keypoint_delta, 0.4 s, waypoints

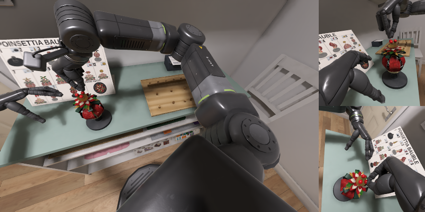R -267 289 282, 0 100 0, -95 0 31, 0, tips 15 40 123, 18 51 126, 7 44 68, -10 41 61, -22 40 55. L -409 374 249, 66 74 8, -40 44 -80, 96, tips 15 12 123, 21 -106 124, 4 -106 125, -13 -107 122, -28 -104 102. Base. Head -43 49. Camera 1304, 6 80 60, 100 -7 0

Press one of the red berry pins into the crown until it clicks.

R499513500t500503499i500497499m500500500r500500500l500500500 L500500500 B500500500
